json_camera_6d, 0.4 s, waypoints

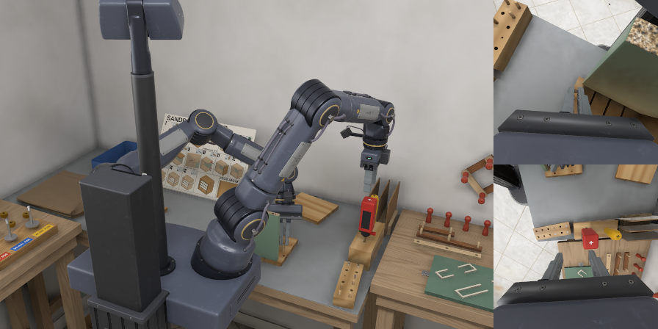R 362 57 1536, 0 90 43, 43 -39 82, 50. L 120 249 1681, -3 100 -7, -100 -3 5, 6. Base. Camera 1019, 0 -90 -43
{"right": {"position": [0.362, 0.057, 1.536], "rotation": [-0.905, -0.185, 0.383, 0.426, -0.388, 0.818], "gripper": 0.050}, "left": {"position": [0.120, 0.249, 1.681], "rotation": [-0.052, -0.076, -0.996, -0.998, -0.026, 0.054], "gripper": 0.006}, "base": [0.000, 0.000, 0.000]}

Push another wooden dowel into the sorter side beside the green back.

{"right": {"position": [0.362, 0.057, 1.536], "rotation": [-0.905, -0.185, 0.383, 0.426, -0.388, 0.818], "gripper": 0.050}, "left": {"position": [0.121, 0.266, 1.689], "rotation": [-0.052, -0.076, -0.996, -0.998, -0.026, 0.055], "gripper": 0.000}, "base": [0.000, 0.000, 0.000]}
